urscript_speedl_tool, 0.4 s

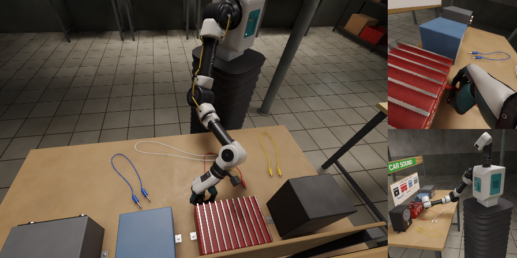R 57 686 240, 6 90 -43, -99 0 -13, 0, tips 16 35 106, 19 55 108, 6 45 63, -10 43 56, -22 42 51. Base. Camera 716, 3 74 67, 100 -3 0

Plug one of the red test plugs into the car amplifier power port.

speedl(in_tool([-0.011, -0.003, 0.000, 0.00, 0.00, 0.00]), a=5)
rq_move(255)
set_thumb([0.000, 0.000, 0.000])
set_index([0.000, 0.000, 0.000])
set_middle([0.000, 0.000, 0.000])
set_ring([0.000, 0.000, 0.000])
set_little([0.000, 0.000, 0.000])
set_base([0.001, 0.000, 0.001])
